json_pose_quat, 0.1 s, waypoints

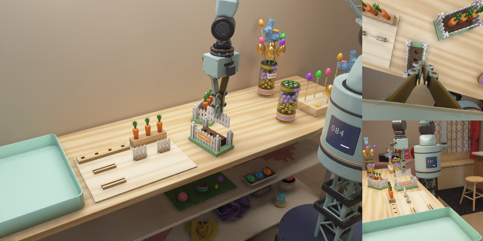R 447 -356 912, 1 -1 -100, -99 -17 0, 3. Base. Camera 1193 645 1543, -43 -76 -48, -87 50 0
{"arm": {"position": [0.447, -0.356, 0.912], "rotation": [0.000, 0.765, -0.644, 0.004], "gripper": 0.003}, "base": [0.000, 0.000, 0.000]}

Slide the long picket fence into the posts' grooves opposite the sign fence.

{"arm": {"position": [0.446, -0.356, 0.901], "gripper": 0.000}}
